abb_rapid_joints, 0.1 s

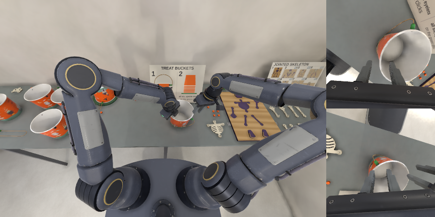R joints 39 29 50 106 -31 62 5, 421 -198 224, -4 25 -97, -33 91 25, 26. L joints -18 44 24 106 -50 42 -59, 420 -55 178, 18 -17 -97, 70 -67 24, 40. Torso joints 574. Base. Head 0 54. Camera 45 -1 778, 58 0 -81, 0 -100 0
T_ROB_R: MoveAbsJ [39.4,28.7,49.8,106.4,-31.1,61.5,5.1], vmax, fine, tool0;
T_ROB_R: g_MoveTo 26.1;
T_ROB_L: MoveAbsJ [-17.5,44.1,24.1,105.8,-50.3,41.6,-59.3], vmax, fine, tool0;
T_ROB_L: g_MoveTo 40.2;
Set_torso [574.0];
Set_base [0.0,0.0,0.0];
Set_head [-0.1,54.4];

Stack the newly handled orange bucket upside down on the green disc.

T_ROB_R: MoveAbsJ [40.0,28.5,50.3,106.2,-30.2,61.5,6.1], vmax, fine, tool0;
T_ROB_L: MoveAbsJ [-17.7,45.1,23.7,105.5,-50.7,41.2,-59.1], vmax, fine, tool0;
Set_head [0.0,54.4];
